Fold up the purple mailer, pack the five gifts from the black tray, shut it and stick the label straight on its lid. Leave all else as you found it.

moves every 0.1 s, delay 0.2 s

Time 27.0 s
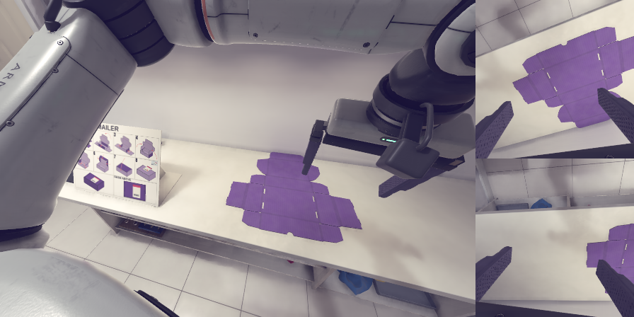C538 R623567277517592534410500543128e629532185 L553561310516593534410500543128e470496309 E526538

R491524557504495498462 L473525543500496500467e471514516
R491524555505495498500 L473524541500496500500e472514514
R491523556506496499473 L473524541500496500489e473514512
R491523557505495499500 L473524542500496500500
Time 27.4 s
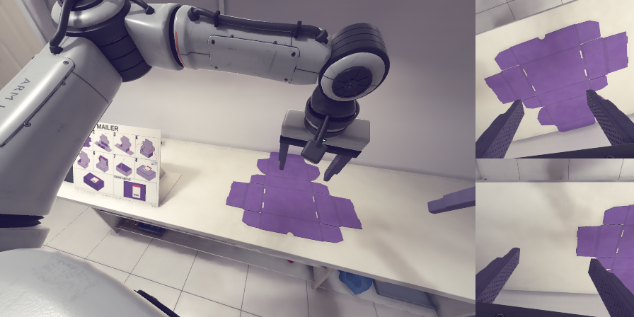C538 R619578301516591539407500537094e630531201 L541572328515593535407500538095e458503317 E526538

R491524557505495498488e491506541 L473524542500496500489
R491524556505496498500e488506541 L473524542500496500500
R491523556505496498487 L473523542501496501489
R492523557505495498500 L473524542501496501500
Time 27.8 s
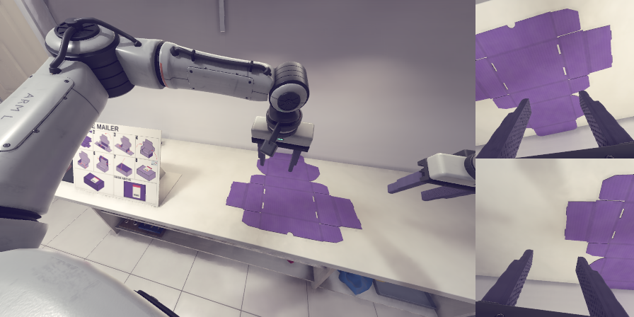C538 R615589326514588546405500530066e627534220 L528583347513593535405501532073e447510322 E526538

R492523557505495499488 L474524542500496500489
R491523556505495498500 L473524543500496500500e486516504
R491522552505496498500 L473523542501496500489e488514503
R495513532504498499500 L473523542501496500500e491516503
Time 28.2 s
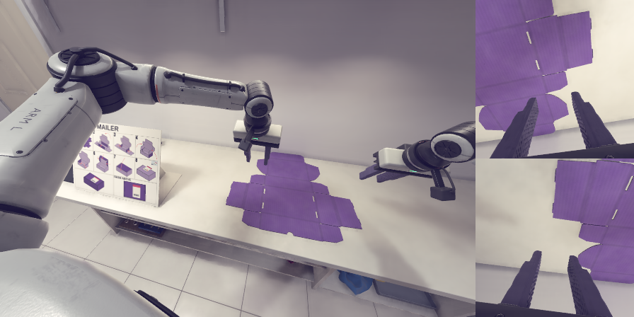C538 R611599351512584552403499524041e618539239 L516594366510593536403500526051e438518324 E526538

R499504511 L475522539500496500500e493515502
L485513523e497508501
L496503507
hold
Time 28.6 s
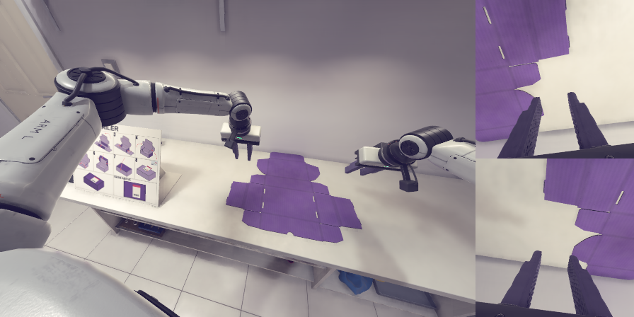C538 R609604362512582556402500521041e610544250 L505604383507593536402500520040e434525326 E526538

hold
hold
hold
hold
L501500499
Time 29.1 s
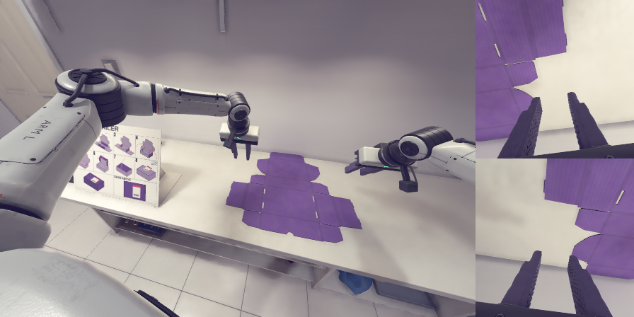C538 R609604362512582556402500521041e610544250 L505604384507593536402500521040e434525326 E526538

hold
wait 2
R501520502500500500486 L501520502500500500486
R502540504500499500474 L502541504500500500474
R502549506e490522507 L502549505
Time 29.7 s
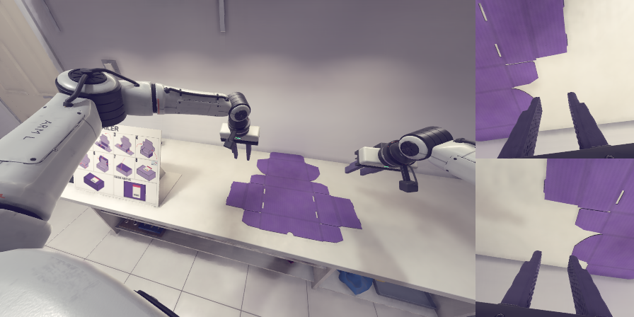C538 R609604362512582556402500521041e610544250 L505604384508593537402500521040e434525326 E526538

R501546505e489520507 L501546504
R500542501e490521505 L500542501
R500538499e491521504 L500537500
R500529499e493514502 L500528499
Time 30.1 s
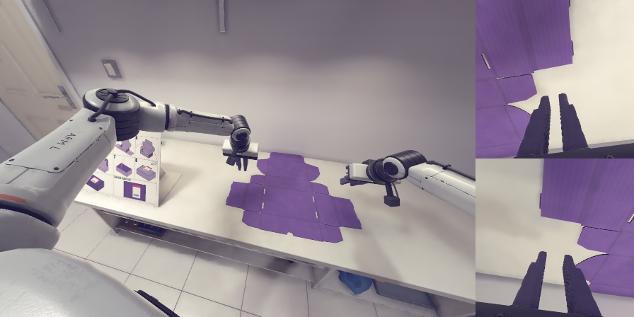C538 R610623364511582556402500520015e606553253 L506624385507593536402500521014e439535327 E526538

R500520499 L499520499
R500510500 L500510500
hold
R500503500
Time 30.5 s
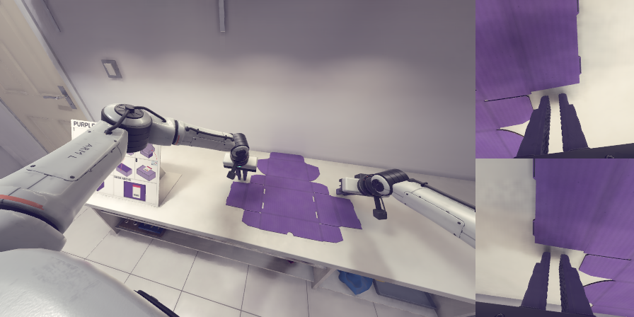C538 R610636364511582556402500520015e603560254 L505637385507593536402500520014e441542328 E526538

L500502500500500500500
hold
hold
R498502492 L499501493
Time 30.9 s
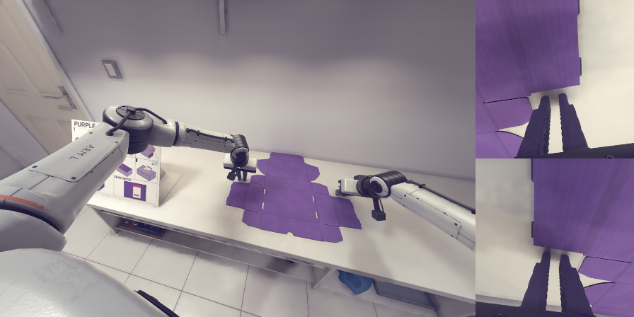C538 R610637364511582556402500520015e603560254 L506637386508593537402500520014e441542328 E526538

R496501483500501500500 L497500486
R494501471 L495500475500501500500e487492500
R492501463498501500500 L493500468
R491502461 L492500466500501500500
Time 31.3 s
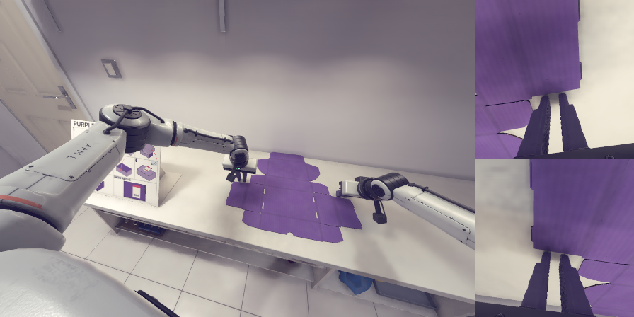C538 R609636361512581557402500521015e606559250 L505637383508593537402500520014e439541327 E526538

R491502461499501501500 L492500466
R491502461499501501500 L492500466499501500500
R492502461e516496474 L492500467e489494498
R492502461499501500500e514495475 L492501467500501500500e491494498
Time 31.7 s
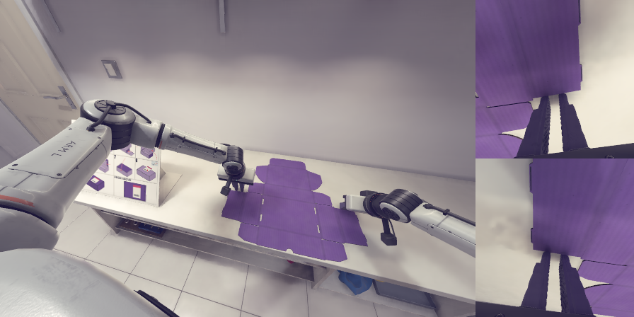C538 R605637345513581557402500522015e617558238 L502638368508592537402500522014e432539327 E526538

R492501464 L493501468
R495501477 L496500480
R498498491 L499498492499501500500
R498482492499500502500 L498485489495501497500
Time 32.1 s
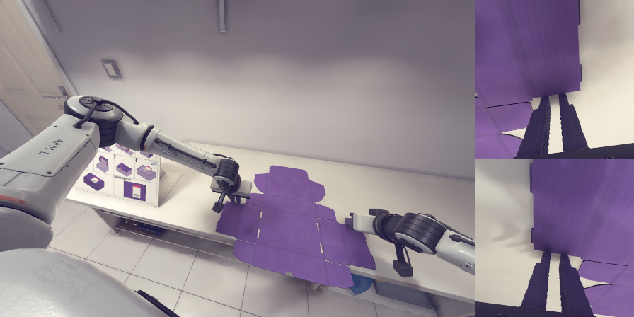C538 R602636328514581556403500523015e623556226 L498637353509592537403500523014e427537326 E526538

R495465485501500506506 L495473477491502492500
R488469470503499516500 L492478460486504485500
R482482457505499525511 L491492447480505479500e440504472
R479489452506498529500 L491497443477506477500e440510465
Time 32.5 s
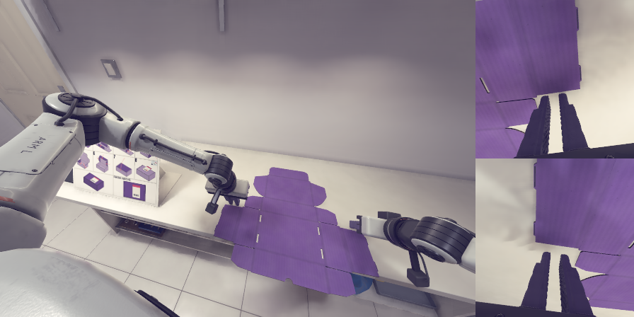C538 R600629322510582556403496523015e626553220 L497631346515594531403508525014e419535323 E526538

R479489452506498530506 L492498445478506477497
R482490460505499526500 L494503456483504481497
R486492469504499521500 L496508469488503486497
R488494472504499519505 L497511474490502489500
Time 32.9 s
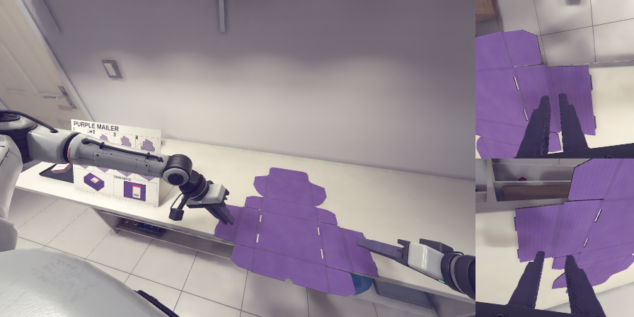C538 R592622302476575562412456520032e630549192 L493628322547588499415546524014e393539309 E526538

R489495474504499518500 L497516479493501491500
R489496475503499517500 L497524484497501492500
R489497476503499517500 L499528488498500493500
R489497478504499517500e495502485 L499527489498500495500e502507501
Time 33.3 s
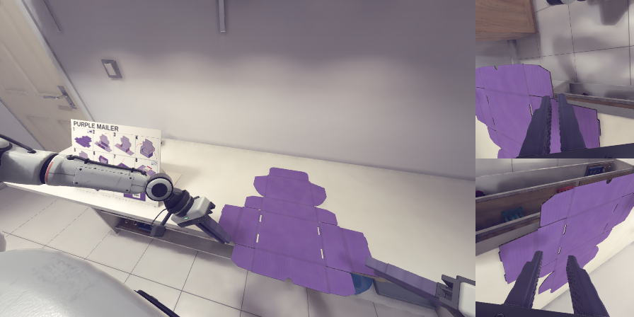C538 R586619289455560566429431516037e627547177 L492633310563576485426564518011e387544302 E526538

R492499487504499513500e496507492 L499517493499500497500e503505502
R494502494502499508500e498510497 Le502503500
R495504496501499507500e497513497
R496505497501500506500e496516496
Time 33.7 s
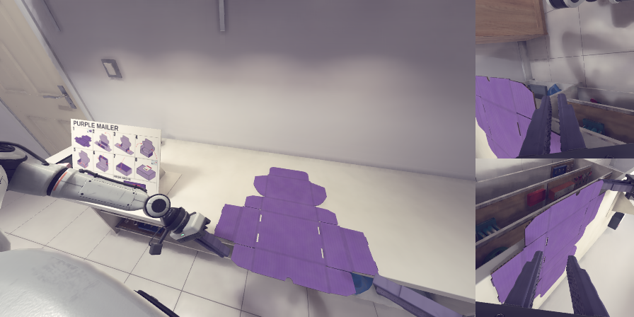C538 R582618280443545568447416511037e625547171 L491643305569571484431571516011e388548303 E526538

R496504497501500506500e496514495
R497504496501500506500e495515495
R497504497501500506500e495515496
R497504497501500506500e496512497
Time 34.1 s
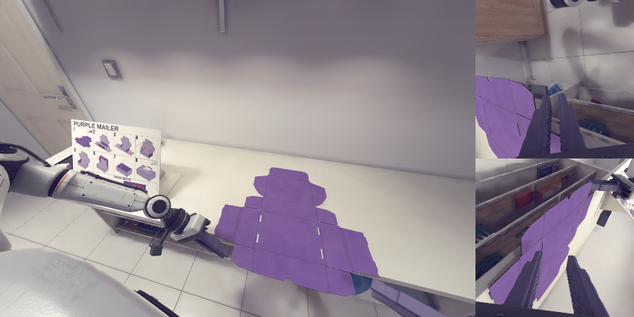C538 R580620278438539568455411509037e624553169 L491643305569571483431571516011e388548303 E526538

R497503497502500506500e496511497
R497504496501500505500
R496504497501500505500e494514497
R493507494502499511503e488528495
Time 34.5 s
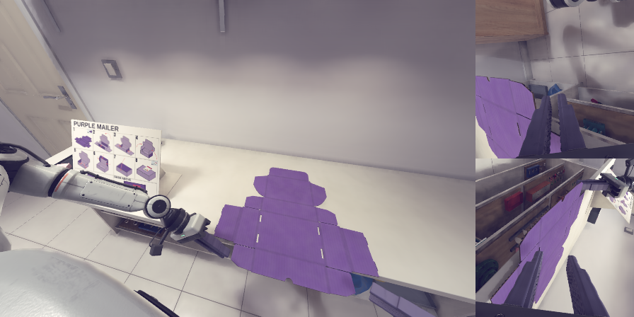C538 R579621277435531569464407507037e622559167 L491643305569571483431571516011e388548303 E526538

R486515487504499523500e476550495
R484525487506499525500e465564499
R486536494504499517500e460563507
R490535501501499508500e467546511
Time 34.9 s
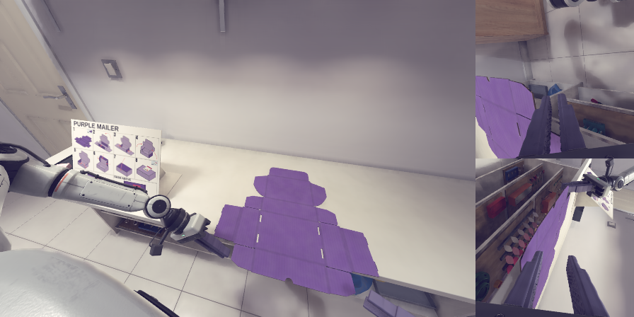C538 R575625273429515569483401504037e616572165 L491643305569571483431571516011e388548303 E526538

R495519502500500503500
hold
R500500500
hold
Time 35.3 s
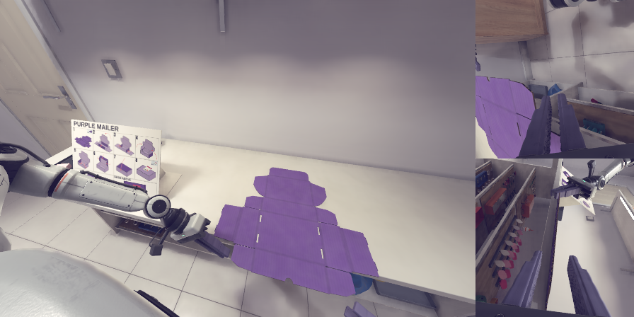C538 R571638272428499569501400500040e602593169 L491643305569571483431571516011e388548303 E526538

hold
hold
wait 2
L499500501
hold
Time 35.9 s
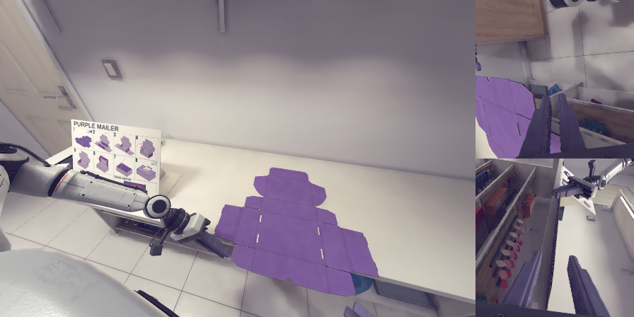C538 R571638272428500569500400500040e602592168 L491643305569571483431571516011e388548303 E526538

hold
hold
R487500511500499500494e492509503 L505501498
R475500522500499500487e483519507 L510501496
R472500525e479522509 L511501496e506503506
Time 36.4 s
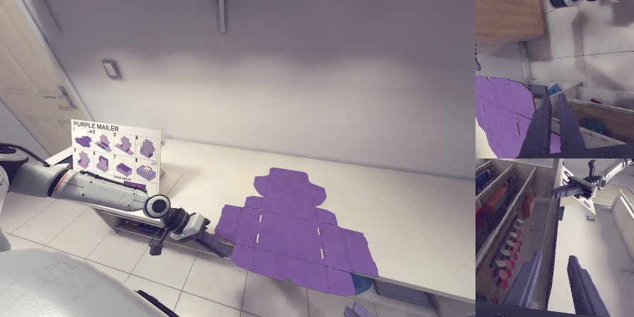C538 R571638272428500569500400500040e602592168 L491643306569571483431571516011e388548303 E526538

R475500523500500500481e483517511 L511500496500499500500e505504505
R479499520e489511511
R483500516
R490500509 L500500500
